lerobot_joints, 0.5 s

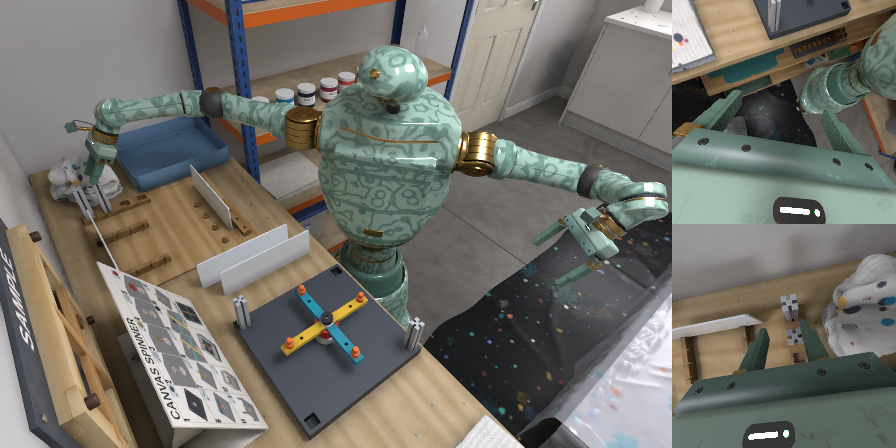R joints 103 110 -92 56 116 -69 1, 237 -866 171, 43 -35 -83, -62 -79 1, 44. L joints -25 80 60 110 163 -122 -10, 360 411 275, 15 -54 -83, -96 -27 1, 110. Torso joints 289. Base. Camera 1060 34 934, -72 -12 -68, -21 98 4
{"right_j1.pos": 103.1, "right_j2.pos": 110.0, "right_j3.pos": -91.6, "right_j4.pos": 56.5, "right_j5.pos": 116.3, "right_j6.pos": -68.7, "right_j7.pos": 0.7, "right_grip.pos": 40, "left_j1.pos": -24.5, "left_j2.pos": 80.0, "left_j3.pos": 60.2, "left_j4.pos": 110.4, "left_j5.pos": 162.8, "left_j6.pos": -121.5, "left_j7.pos": -9.8, "left_grip.pos": 100, "t1.pos": 288.8, "forward.pos": 0.0, "left.pos": 0.0, "turn_left.pos": 0.0}

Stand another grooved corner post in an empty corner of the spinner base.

{"right_j1.pos": 103.5, "right_j2.pos": 109.2, "right_j3.pos": -91.9, "right_j4.pos": 53.7, "right_j5.pos": 116.4, "right_j6.pos": -68.5, "right_j7.pos": -0.6, "right_grip.pos": 40, "left_j1.pos": -24.6, "left_j2.pos": 80.0, "left_j3.pos": 60.2, "left_j4.pos": 110.4, "left_j5.pos": 162.7, "left_j6.pos": -121.4, "left_j7.pos": -9.9, "left_grip.pos": 100, "t1.pos": 288.9, "forward.pos": 0.0, "left.pos": -0.1, "turn_left.pos": 0.0}
